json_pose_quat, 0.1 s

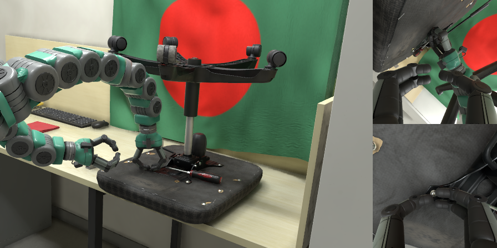R 807 -326 70, 12 -7 -99, 44 -89 11, 2, tips 0 -11 128, 12 9 131, -12 6 129. L 682 -267 157, 75 -65 -13, 57 53 63, 12, tips 0 15 129, 12 -14 130, -12 -14 130. Camera -406 -931 591, 90 36 -25, 39 -92 7
{"right": {"position": [0.807, -0.326, 0.070], "rotation": [0.046, 0.971, 0.229, 0.050], "gripper": 0.002, "thumb": [0.000, -0.011, 0.128], "index": [0.012, 0.009, 0.131], "middle": [-0.012, 0.006, 0.129]}, "left": {"position": [0.682, -0.267, 0.157], "rotation": [0.661, 0.483, 0.575, -0.011], "gripper": 0.012, "thumb": [0.000, 0.015, 0.129], "index": [0.012, -0.014, 0.130], "middle": [-0.012, -0.014, 0.130]}}

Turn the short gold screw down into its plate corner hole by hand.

{"right": {"position": [0.807, -0.323, 0.070], "rotation": [0.035, 0.997, -0.032, 0.062], "gripper": 0.000, "thumb": [0.000, -0.008, 0.127], "index": [0.012, 0.006, 0.129], "middle": [-0.012, 0.005, 0.129]}, "left": {"rotation": [0.661, 0.482, 0.575, -0.011]}}
